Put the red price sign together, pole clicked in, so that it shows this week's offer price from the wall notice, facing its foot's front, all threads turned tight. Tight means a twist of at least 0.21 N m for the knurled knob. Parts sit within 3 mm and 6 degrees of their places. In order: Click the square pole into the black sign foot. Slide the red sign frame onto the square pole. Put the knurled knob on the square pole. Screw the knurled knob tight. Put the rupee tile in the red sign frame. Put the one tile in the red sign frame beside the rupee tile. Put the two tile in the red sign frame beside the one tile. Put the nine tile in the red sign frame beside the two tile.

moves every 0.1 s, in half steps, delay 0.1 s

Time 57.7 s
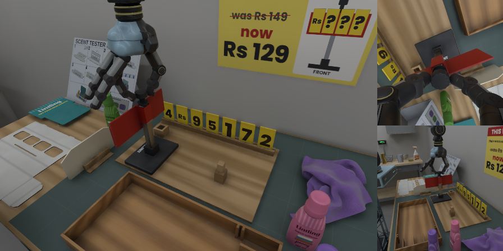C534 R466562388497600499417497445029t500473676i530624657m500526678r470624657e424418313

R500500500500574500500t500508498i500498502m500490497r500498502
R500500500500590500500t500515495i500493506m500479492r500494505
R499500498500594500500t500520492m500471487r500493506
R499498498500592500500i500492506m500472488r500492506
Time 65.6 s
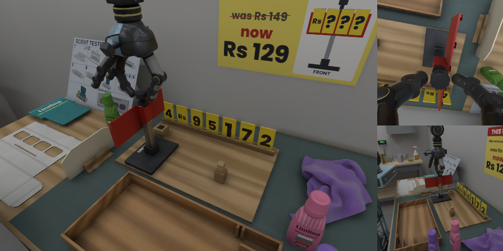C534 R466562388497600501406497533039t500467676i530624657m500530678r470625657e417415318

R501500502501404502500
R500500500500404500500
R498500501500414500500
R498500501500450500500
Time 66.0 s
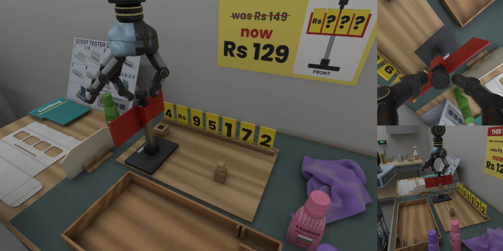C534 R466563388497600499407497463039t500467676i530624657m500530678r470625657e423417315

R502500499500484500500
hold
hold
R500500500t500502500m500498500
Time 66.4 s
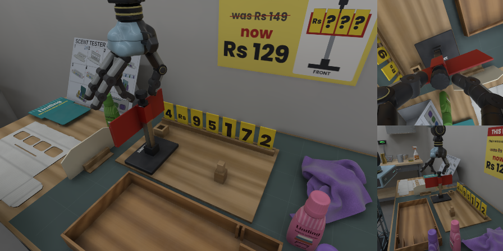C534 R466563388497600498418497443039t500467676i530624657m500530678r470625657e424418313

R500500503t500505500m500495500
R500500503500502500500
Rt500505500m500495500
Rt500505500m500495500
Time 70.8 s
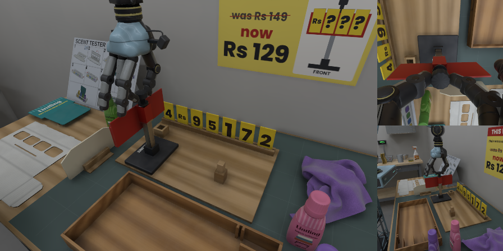C534 R466563388498600498440497420025t500475676i530596676m500523678r470598675e399415340

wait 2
Rt500510497m500485495
Rt500499500m500499500
R500500500500498500500m500501500
R500500500t500499500
Rt500499500
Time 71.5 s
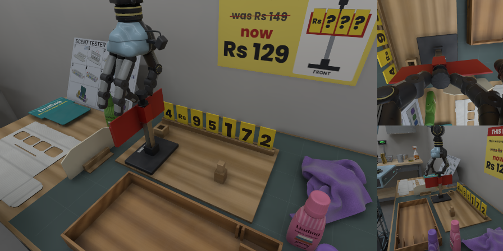C534 R466563388498600498437497422028t500474676i530596676m500525678r470598675e399415341

R500500500500494500500t500499500m500500499
R500500500500474500500t500495500i500502499m500504500r500502499
R500500500500448500500t500494500i500514492m500505500r500514492
R502500499500426500500t500496500i500520488r500516490
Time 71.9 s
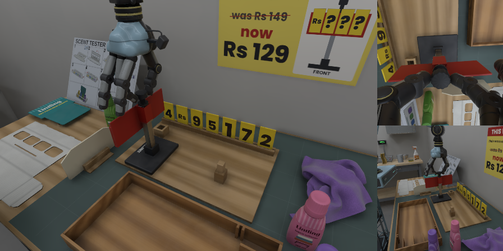C534 R466563388498600497444497417031t500472676i530596676m500527678r470598675e399415340

R500500500501414502500t500498500i500520488m500502500r500515490
R500500500501410502500i500515489r500512491
R499500498500408500500i500509493r500511491
R499500498500408500500i500505495
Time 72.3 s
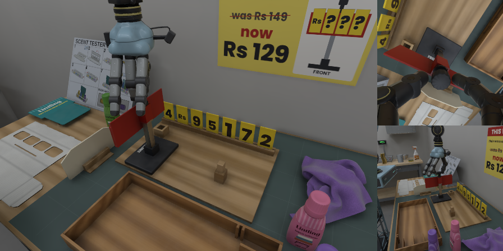C534 R467563388499600497500497400039t500468676i530619662m500530678r470617664e401415338

R500498500501410502500i500504497
R500498500501412502500r500502498
R500500500501414502500
R499500498500412500500
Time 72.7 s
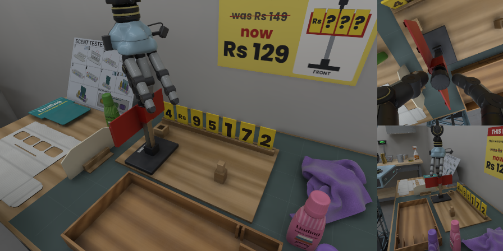C534 R466563388501600497563497422039t500468676i530625657m500530678r470624658e402414335

R500500500500412500500
R499500498501414502500
R499500498501416502500
R500500500501416502500
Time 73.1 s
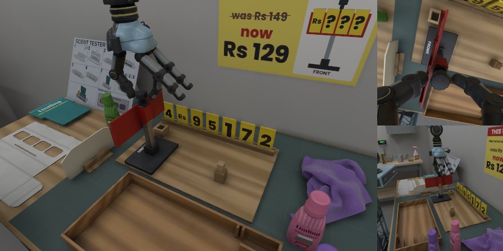C534 R466563388503600499597497477039t500468676i530625657m500530678r470624657e404414332

R500500500500416500500
R502500499500416500500
R500498497501416502500e514498480
R502498499501416502500
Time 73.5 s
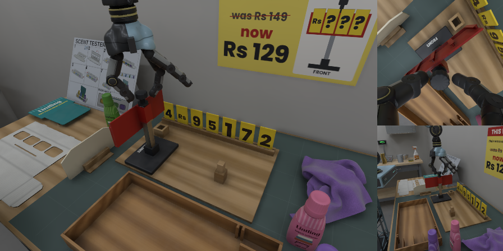C534 R466563388503600500592497539039t500468676i530625657m500530678r470624657e405414329

R502500499501416502500
R500500500501416502500
R500500500500416500500
R502500499500416500500
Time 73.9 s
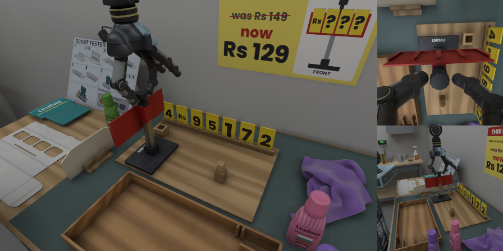C534 R466563388502600502552497586039t500468676i530625657m500530678r470624657e408414326

R500500500501416502500
R500500500501416502500
R500500500501416502500
R500500500500416500500
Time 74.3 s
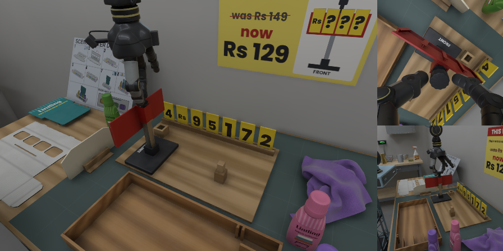C534 R466563388500600503491497600039t500468676i530625657m500530678r470624657e411414323

R502500499500414500500
R500500500501412502500
R500500500501412502500
R501500502500412500500
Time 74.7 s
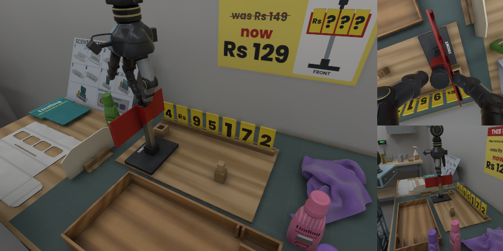C534 R466563388498600502433497574039t500468676i530625657m500530678r470624657e415415321

R501500502500410500500
R500500500501408502500
R500500500501406502500
R500500500502404499500
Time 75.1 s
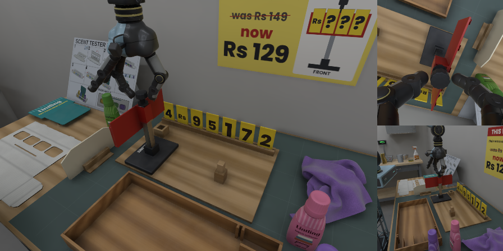C534 R466563388497600500401497516039t500468676i530625657m500530678r470624657e419416318

R500500500502404499500e526510478
R500500500500414500500
R502498499500448500500
hold
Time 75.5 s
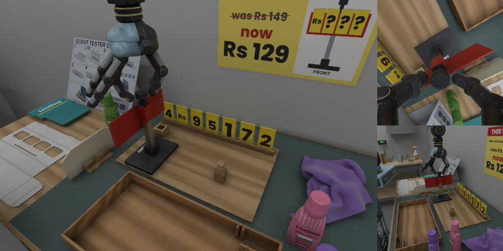C534 R467563388498600499414497449039t500468676i530625657m500530678r470624657e424418314

hold
hold
R500502500t500502500m500498500
R498502501500502500500t500505500m500495500
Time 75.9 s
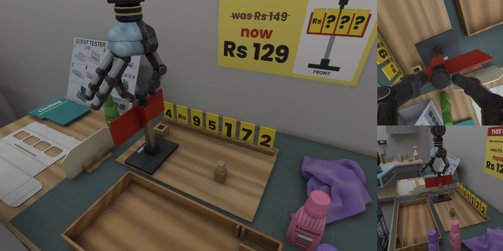C534 R466563388498600498418497443039t500468676i530625657m500530678r470624657e424418313

Rm500495500
Rt500505500m500495500
Rt500505500m500495500
R499500498500504500500t500505500m500499500
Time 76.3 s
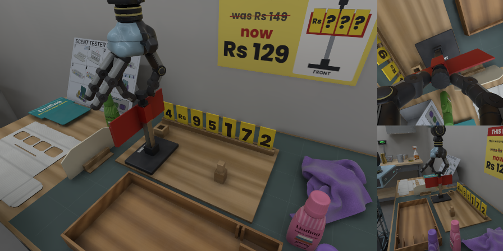C534 R466563388498600498418497444030t500473676i530625657m500526678r470624657e425418313

R499500498500526500500t500504499m500493498r500499501
R500500500500552500500t500510496i500496503m500482493r500494505
R500502500500574500500t500517493i500492507m500472488r500493506
R499500498500590500500t500519493i500492506m500472488r500492506
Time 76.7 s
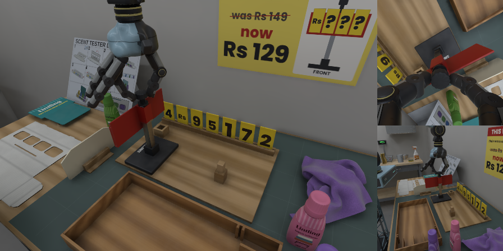C534 R466563388497600499408497460026t500474676i530624658m500524678r470623658e423417314

R499500498500594500500t500519493i500492506m500471488r500492506
R499500498500592500500i500492506r500492506
R499500498498592501500i500492505r500492505
R499500498498592501500i500492505r500492505
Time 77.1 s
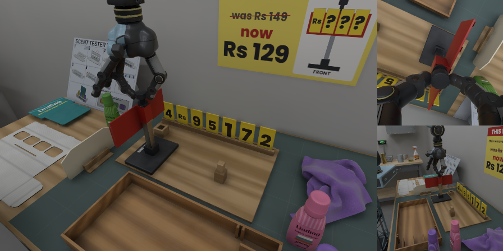C534 R466563388498600501404497526025t500475676i530614666m500523677r470613666e418416318

R497500500500592500500i500492505r500492505
R497500500500590500500i500492505r500492505
R497500500500588500500i500492504r500492504
R497500500497588500500r500493504
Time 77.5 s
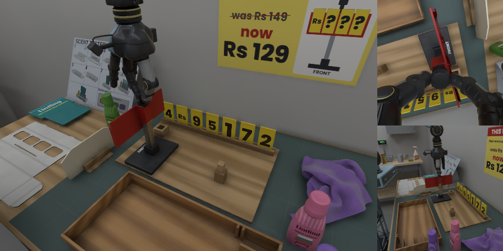C534 R466563388499600503442497581025t500475676i530604672m500523677r470603672e414415321

R497500500499586498500i500496502r500494503
R498500501500584500500i500496502
R497500500500584500500
R498500501500584500500
